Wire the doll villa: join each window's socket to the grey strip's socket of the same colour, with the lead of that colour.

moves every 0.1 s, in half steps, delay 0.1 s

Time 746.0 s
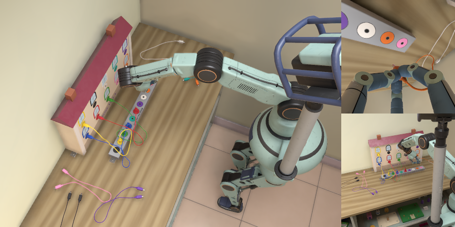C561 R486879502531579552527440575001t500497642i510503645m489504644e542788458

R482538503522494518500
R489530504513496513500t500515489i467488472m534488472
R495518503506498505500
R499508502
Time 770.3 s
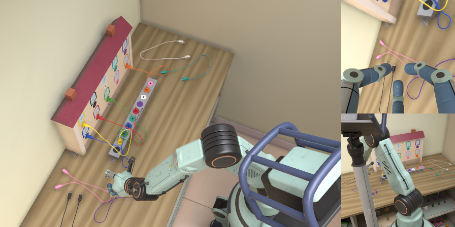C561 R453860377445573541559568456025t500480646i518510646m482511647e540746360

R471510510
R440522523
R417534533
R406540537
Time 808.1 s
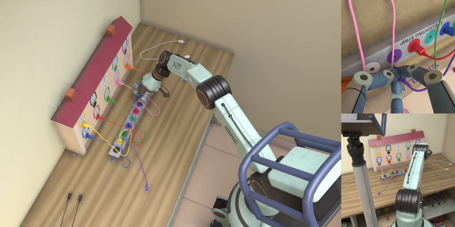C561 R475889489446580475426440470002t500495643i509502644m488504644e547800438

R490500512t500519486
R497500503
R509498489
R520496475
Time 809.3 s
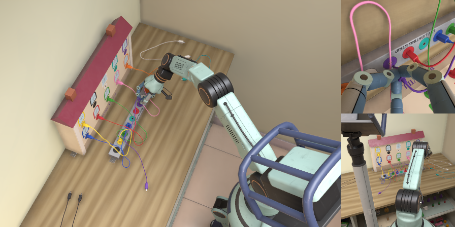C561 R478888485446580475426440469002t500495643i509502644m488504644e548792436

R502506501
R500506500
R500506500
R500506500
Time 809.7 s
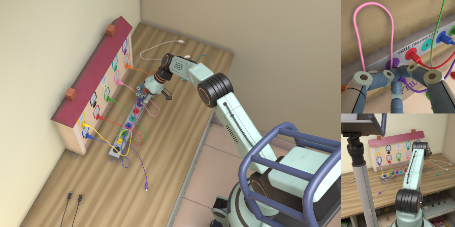C561 R479889485446581476425441469002t500495643i509502644m488504644e548792436

R500506500
R500506500
R500508500
R498510499
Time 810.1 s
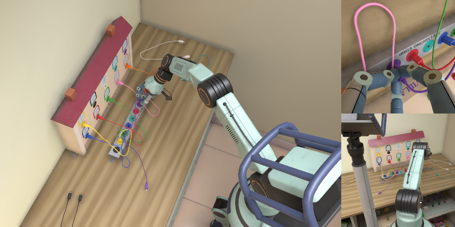C561 R479890485446581476425441469002t500496642i509502644m488504644e548793437

R498512499
R500512500
R500516500
R498518499
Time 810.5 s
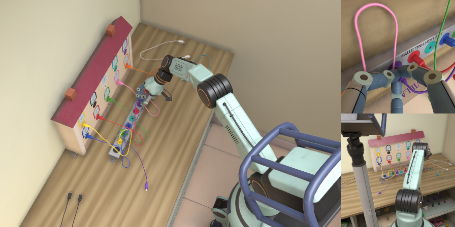C561 R479891485446581476426441469002t500496642i509502644m488504644e548794437

R498520499
R498522499
hold
hold
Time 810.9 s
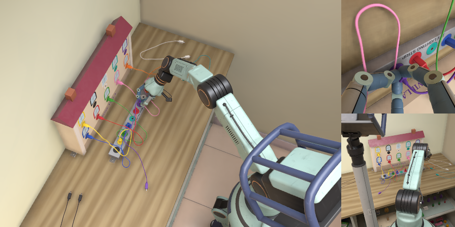C561 R479892485446580476426441469001t500497641i509504644m488505644e548795437

R498510499t500516488i469484474m531484476
R500502500t500509493i477488483m524488484
R500500500t500495501i494498496m508498496
R500498500t500484505i507506502m496505502
Rt500484504i508508502m494507502
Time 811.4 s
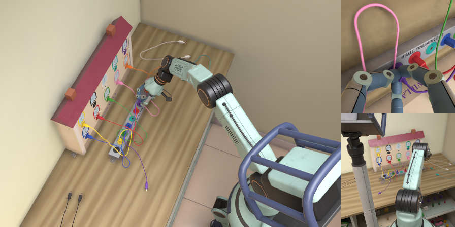C561 R479892485446581476426441469005t500493642i511503645m487504644e548794437

Rt500486504i508509502m494507502
R503498500t500488503i505505501
R507492501t500489504i502501501m499501501
R513478500t500489504i500499500
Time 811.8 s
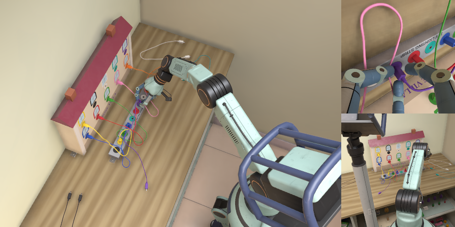C561 R479891485446581476425441469025t500483645i519512647m482511646e548793437

R519462495500502497500t500491503m501499500
R521454481496508492500t500498501
R521454465490516487500t500504499
R517460447484526479500t500506499
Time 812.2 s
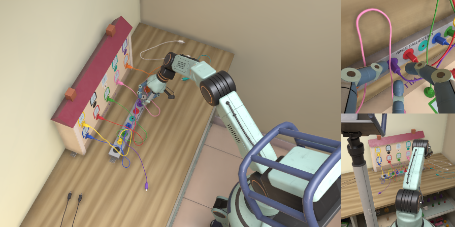C561 R482884483448582476423443471030t500473648i518511647m482511647e550786434

R513466433480534471500t500505499
R509474420478542464500
R507480410475546461500
R503486407473546460500
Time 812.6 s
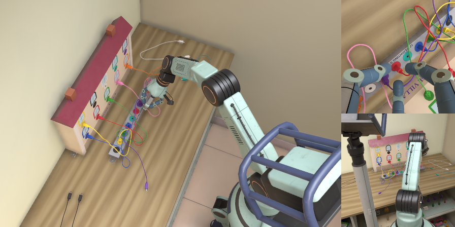C561 R486877469459588477409458500026t500479647i518511647m482511647e549771425

R502490406473546460500
R500496405473548460500
R499500406473548460500
R499506406472548459500
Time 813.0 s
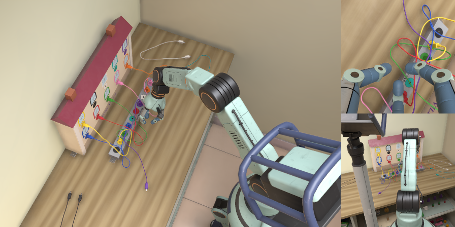C561 R487875446478593469410493542026t500480647i518511647m482510647e544763413

R498508408472548462500
R499512406472550462500
R498514408473548460500
R498518408473548460500
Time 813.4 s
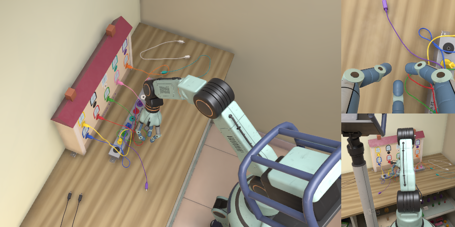C561 R488877426492590456434528569026t500480647i518511647m482510647e539764408

R497524409473548460500
R498528413474548463500
R498530421475546464500
R498532436478538469500
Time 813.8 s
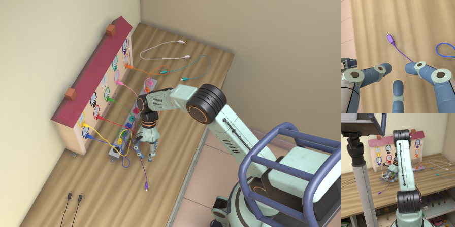C561 R487882406498581441473556578026t500480647i518511647m482510647e533769406

R498532449483530476500
R499532463488522483500
R499530476492516488500
R500520487
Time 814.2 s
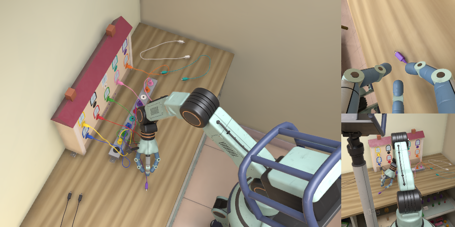C561 R487889395499574433499567574026t500480647i518511647m482510647e529774407

hold
hold
hold
R495512483
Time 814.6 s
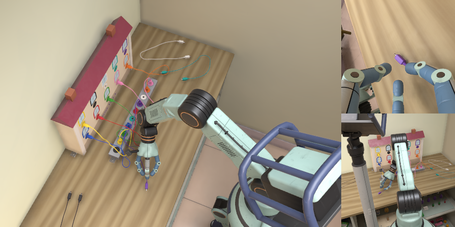C561 R487890394498573432502568573026t500480647i518511647m482510647e529775407

R494522467
R494528464
R496528473500498500500
R498526483
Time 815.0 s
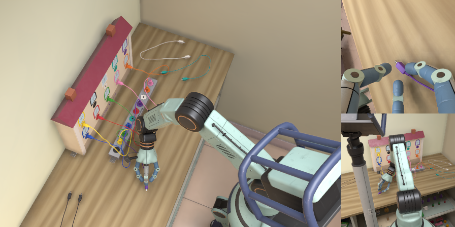C561 R486896388499573432501568573026t500480647i518511647m482510647e526778405

R499520492
R500510497
hold
hold
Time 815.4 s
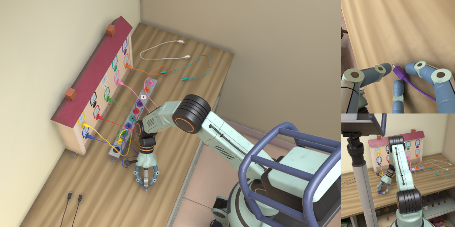C561 R486899387499573432501568573026t500480647i518511647m482510647e525779404

R500502500t500506500i495497500m505497500
R500504500
R500504500t500506500
Rt500505500i495498500m505497500
Rt500502499i498499499m502499499
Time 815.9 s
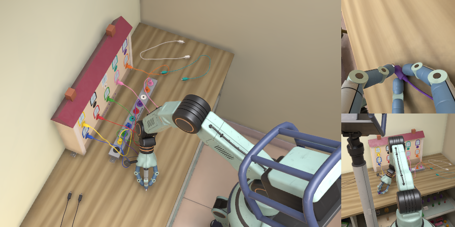C561 R486899387499573432501568573014t500486647i514508647m487508647e524780405

R500498500t500506497i492496496m508496496
R500492500t500511494i485492491m515492491
R500484500t500513492i482490488m519490488
R500476500t500511493i480491487m520491487
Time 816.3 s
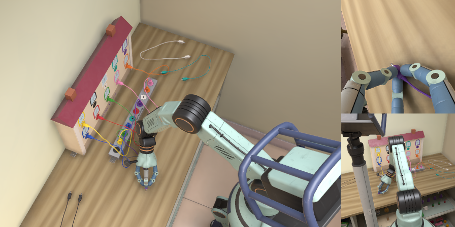C561 R486898387499573432501568573005t500493644i512504645m489504646e525778404

R500474500t500509494
R500482500t500510495i480492488m520492487
Rt500510494i478492486m522491486
hold
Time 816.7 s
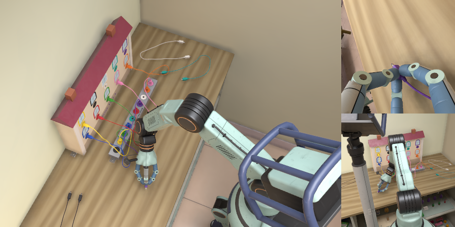C561 R486894387499573432501568573004t500494643i512504645m489504645e526776404

Rm522492486
R502496501499502502500t500512492i475490483m525490483
R503476513500510503500t500518487i469486475m531486474
R507452529503520503500t500519487i468486474m532486473
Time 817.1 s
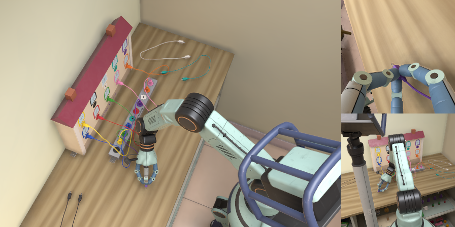C561 R486892388496573432503568573003t500495643i511503645m489503645e528774404

R514438555503530503500
R516436578503536505500i467487474
R517442594503540505500t500517488i467487473m532486473
R516446601503540505500m533487473
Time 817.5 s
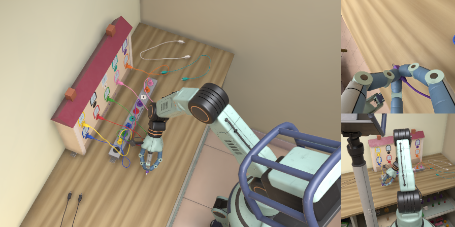C561 R488878403477574437519567572002t500496642i511503645m490503645e540762407

R517452602503540505500
R516456604505540504500
R513460604505540504500
R512460605505540507500
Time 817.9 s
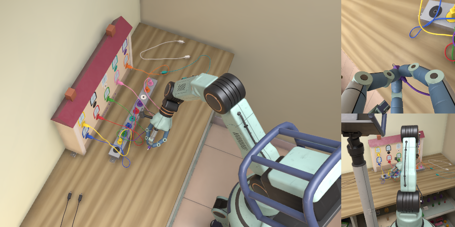C561 R491870423459575448536566566002t500496642i511503645m490503645e549757411

R509464606505540507500
R508466607505540504500
R505468608505540504500
R504470606505540507500
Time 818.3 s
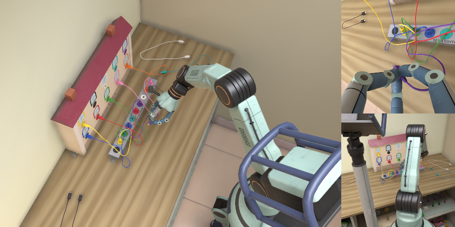C561 R492862447443574465552566555002t500496642i511503645m490503645e557755415

R501472607505540507500t500516489i466488473
R500474608506540505500i466488472m534488472
R495476610506542505500
R491478609506540505500
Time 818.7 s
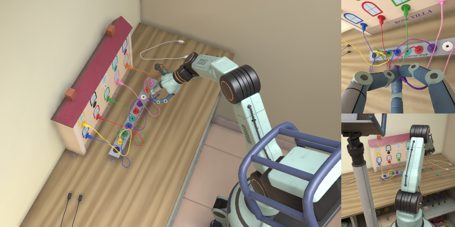C561 R492855471432572486563567540002t500496642i511504645m490504645e561755418

R485480609505540507500
R478482609505542507500
R472488607506542505500t500515490
R464490605506542505500
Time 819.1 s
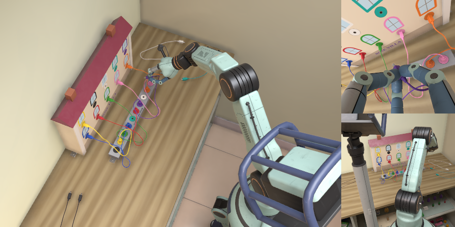C561 R488851499429569512570569519002t500496642i511504645m490504645e561761424

R453496601506542505500i465487471m534487471
R444502591506540505500
R438508573506534505500m535488471
R441510553505528504500t500514490
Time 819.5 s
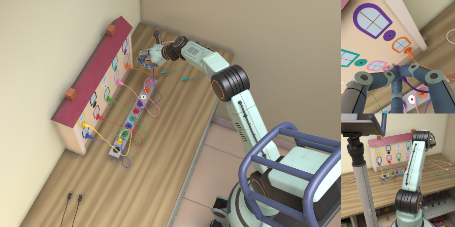C561 R477851519433566533570571501002t500496642i511504645m490504645e555771429

R448512535505522504500
R458510520503514503500
R475506508t500514491
Ri464488470
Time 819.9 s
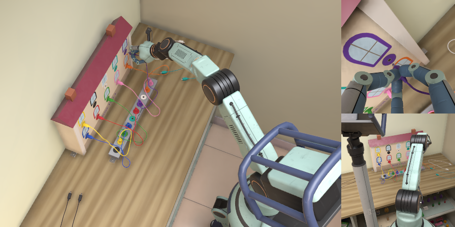C561 R468852524436565541569572494002t500496642i511504645m490504645e550778430

Rm535488470
hold
R500502500502500501500t500513491
R498504499503500505500
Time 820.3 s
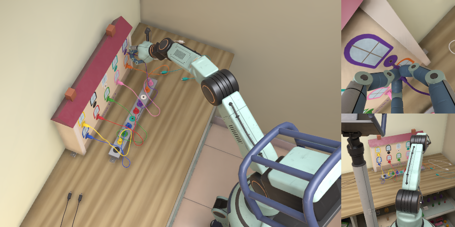C561 R468852524436564542569572495002t500496643i511504645m490504645e550778430

R501504498504498508500m536488470
R499502502502498507500
R495502503t500513492
R492502504
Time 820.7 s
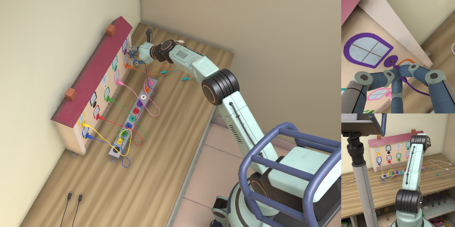C561 R468853525433560543565575497002t500496643i511504645m490504645e550778430

R493500502
R493498502
R493498502
R493500502t500512492
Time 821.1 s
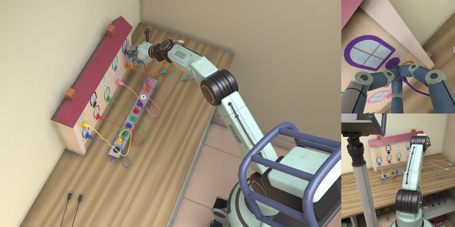C561 R466853525433560542566575497002t500496643i511504645m490504645e549780431

R492502504
R489502504i464489470
R489502504m536489470
Ri465489472m535489472
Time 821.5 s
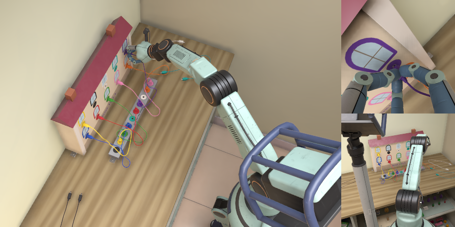C561 R465853526433560543566575497002t500496643i511504645m490504645e549781431

Rt500511493i465489471
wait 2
R492504504m535489471
R488504505
R484504507t500510494
